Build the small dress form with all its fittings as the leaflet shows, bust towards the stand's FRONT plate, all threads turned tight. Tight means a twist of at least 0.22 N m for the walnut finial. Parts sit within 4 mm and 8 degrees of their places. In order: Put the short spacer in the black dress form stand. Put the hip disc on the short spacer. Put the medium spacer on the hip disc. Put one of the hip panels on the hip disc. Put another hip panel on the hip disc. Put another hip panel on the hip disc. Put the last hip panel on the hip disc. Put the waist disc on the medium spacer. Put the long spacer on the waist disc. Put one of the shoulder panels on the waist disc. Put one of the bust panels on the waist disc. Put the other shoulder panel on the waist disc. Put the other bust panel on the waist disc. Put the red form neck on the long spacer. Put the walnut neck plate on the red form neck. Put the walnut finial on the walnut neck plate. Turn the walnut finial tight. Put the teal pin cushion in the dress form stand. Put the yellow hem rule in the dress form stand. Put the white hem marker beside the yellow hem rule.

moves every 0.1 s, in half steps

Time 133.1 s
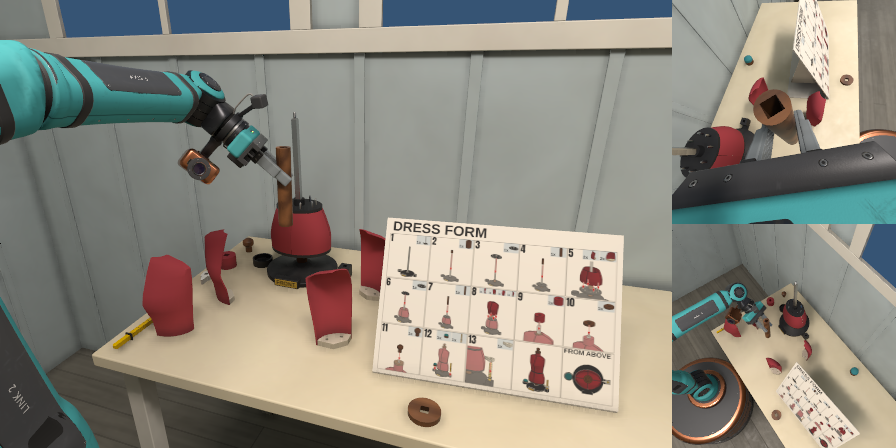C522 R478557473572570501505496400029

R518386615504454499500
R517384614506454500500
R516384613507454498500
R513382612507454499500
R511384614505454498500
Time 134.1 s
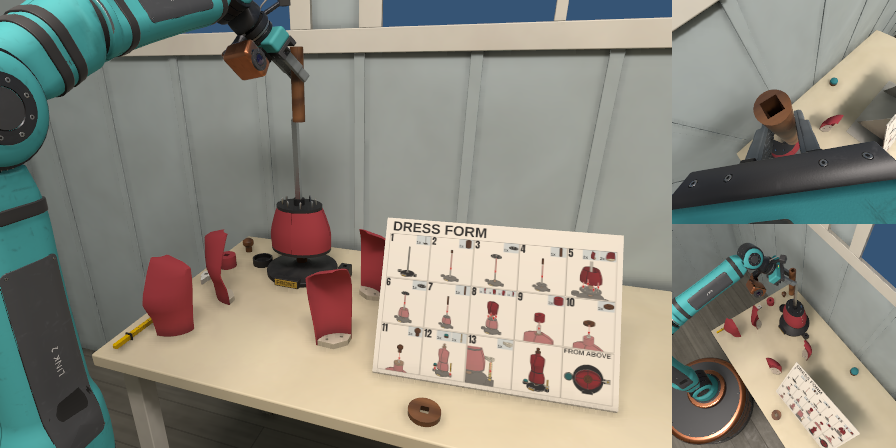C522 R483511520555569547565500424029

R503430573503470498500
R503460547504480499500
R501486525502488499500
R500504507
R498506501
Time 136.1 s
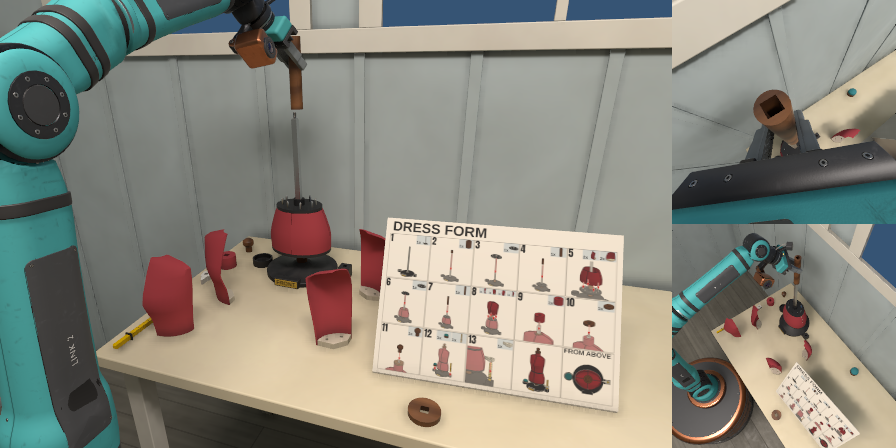C522 R480508532550568554574499433029

R482526510500498500500
R489524501
R496514497
R498506496
hold
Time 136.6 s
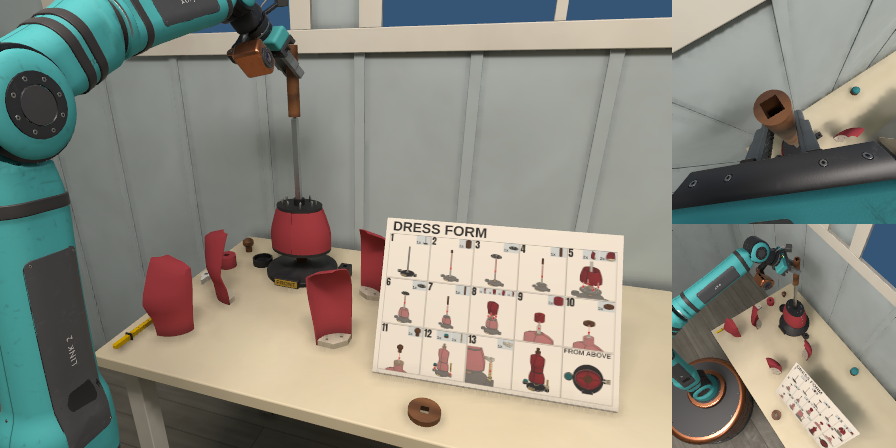C522 R478512533549568554574499433029

hold
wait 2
R499500498
R499504498
R499508498
R497508499
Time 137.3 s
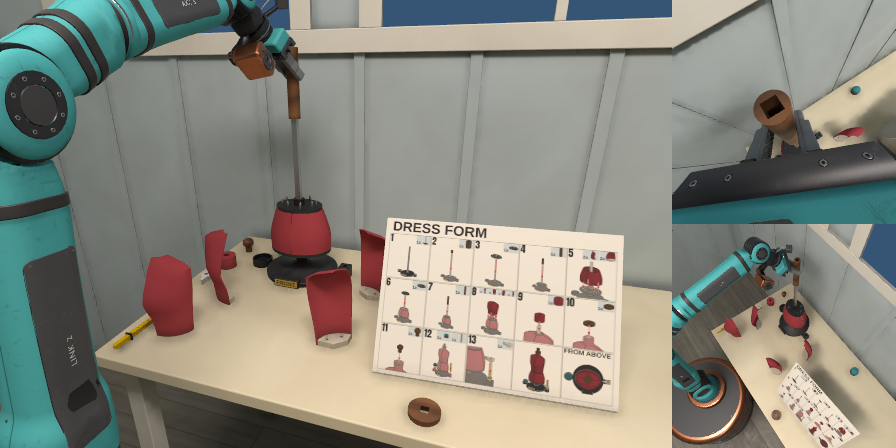C522 R478513533549568554574499433029

R496508497
R496506497
R498504496
hold
hold
R499498498
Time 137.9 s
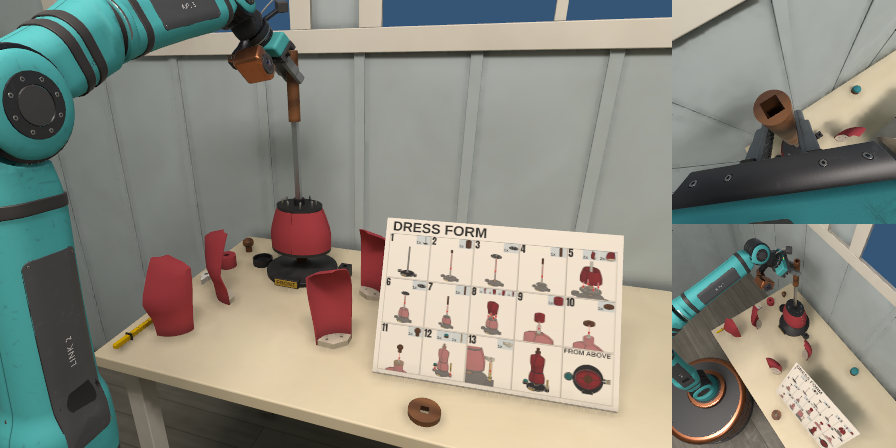C522 R478515533549568554574499433029

hold
hold
R498516496
R498538496
R498568496
R498588496
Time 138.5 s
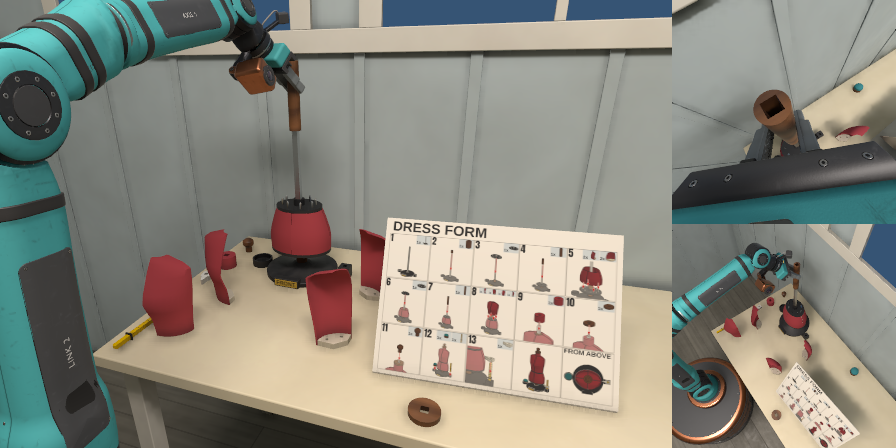C522 R478522533549568554574500433029

R498600496
R498606496
R498606496
R498608496
R498606496
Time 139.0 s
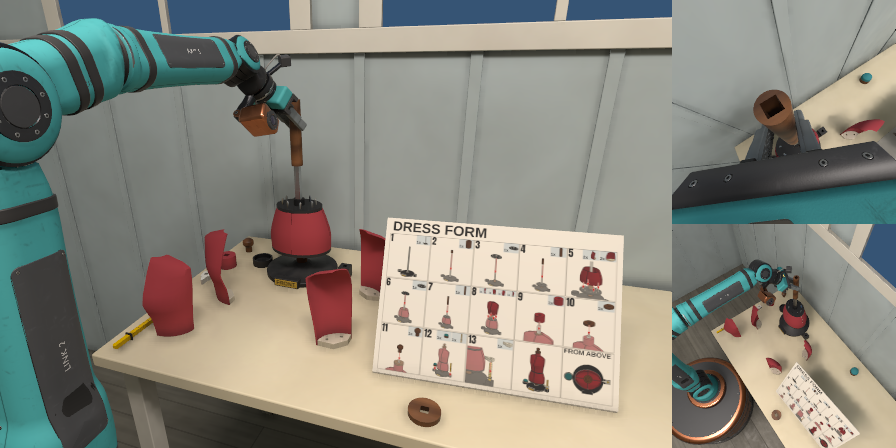C522 R478545533549568554574500433029

R496604497
R496594497
R498580496
R499558498
R499540498500500500500
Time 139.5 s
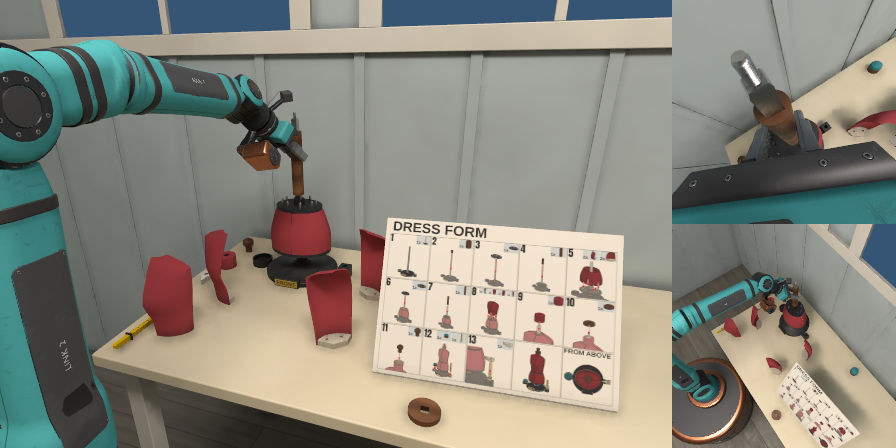C522 R478563533549568554574500433029

R499520498
hold
R498500496
hold
hold
R499496498500500500515
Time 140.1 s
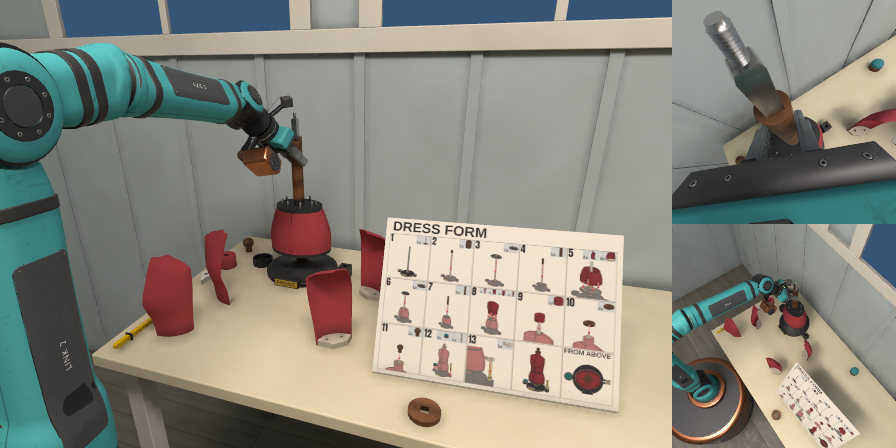C522 R478565533549568554574499433029

hold
hold
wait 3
R485480485
R473464471
R462448459
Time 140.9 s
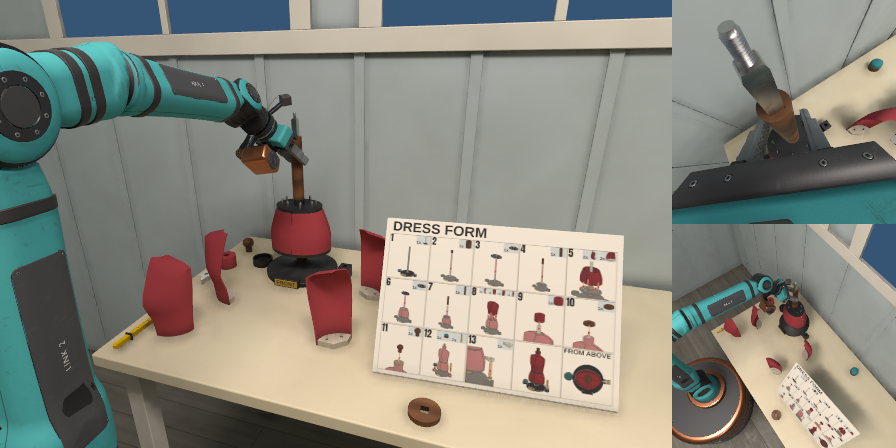C522 R477563532549568554574499433044

R461448453500502500500
R474466455500512504500
R490488456500524509500
R503510452502538515500
R511520447502548520500
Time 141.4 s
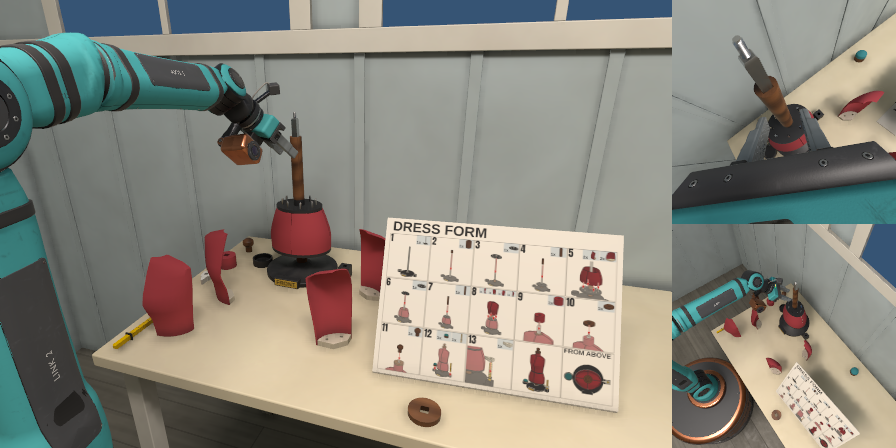C522 R472558522552570549567503425044

R516524440503556524500
R521526439506560525500
R526528442506562523500
R529528445507562523500
R535528450507562524500
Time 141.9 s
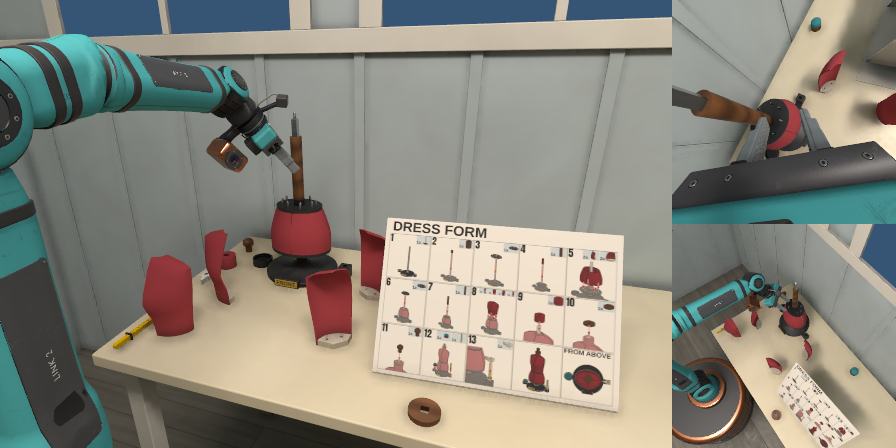C522 R477564511556578529529514405044

R540526453508562524500
R544526459508562525500
R548526461509562524540
R552528465508562524540
R554528467509562524540
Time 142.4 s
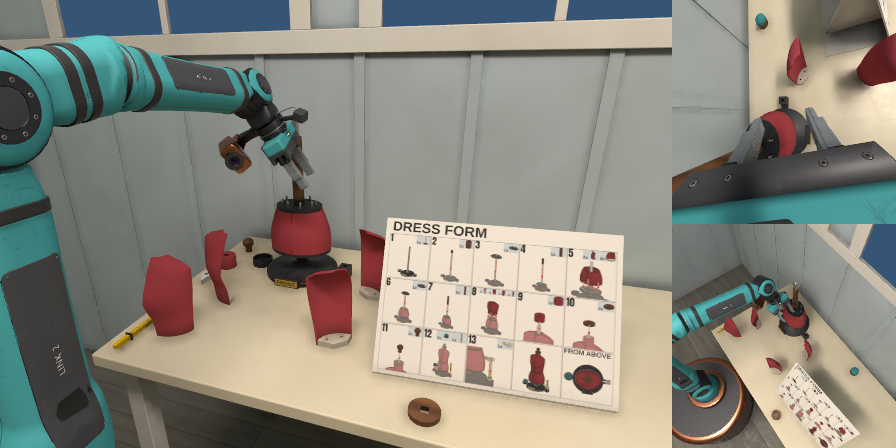C522 R486570502549586510481522404070

R557528469509562523536
R557528471507562523500
R557528471505564521500
R555528474504564520500
R554528475505564520500
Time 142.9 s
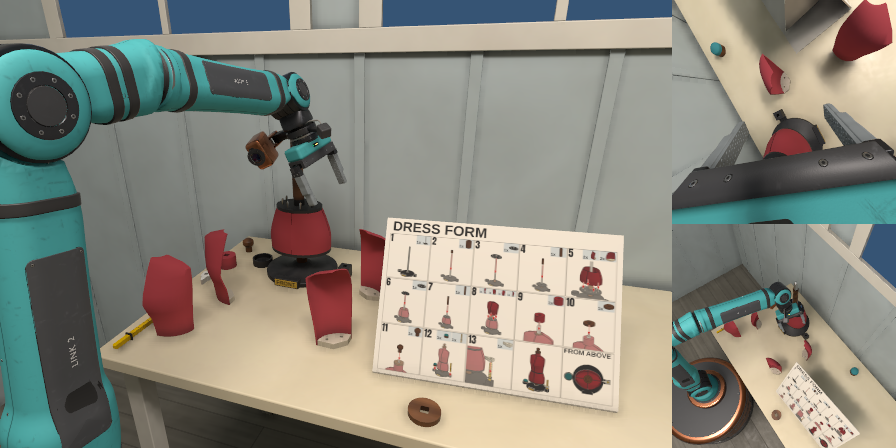C522 R498576497535593494437519424106

R551526477505562519500
R548526481506562519500
R545526484505562518500
R544524488507564518500
R543524491506564517500
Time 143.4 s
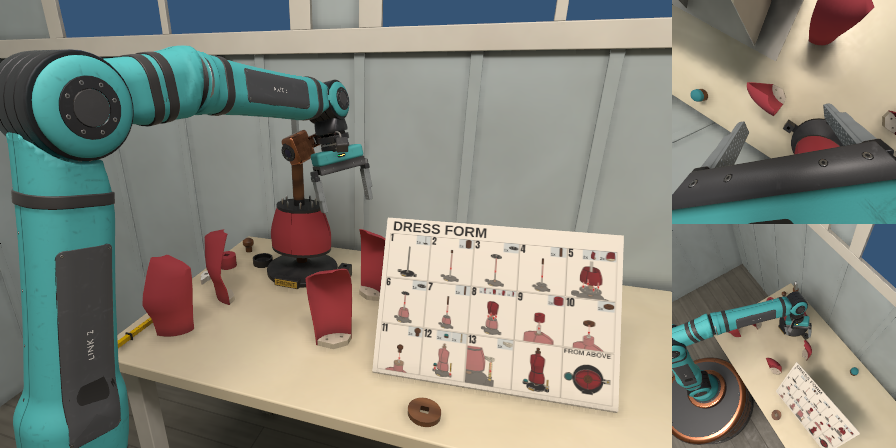C522 R509582493517598486408510461106

R544522493505564517500
R543524496505562517500
R544522497505562517500
R543522500503562519500
R540520501502560520500
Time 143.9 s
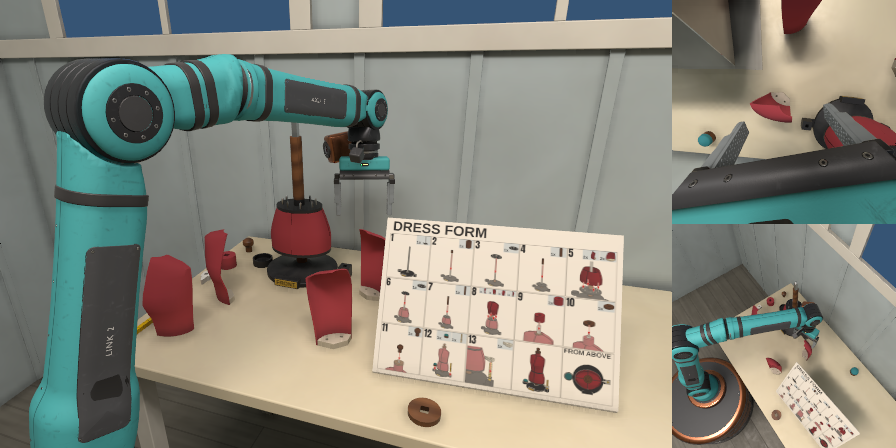C522 R518588493497599486400498507106

R538520502501556518500
R533516501500548517500
R528512501500540515500
R520508500500530510500
R514506500500520508500
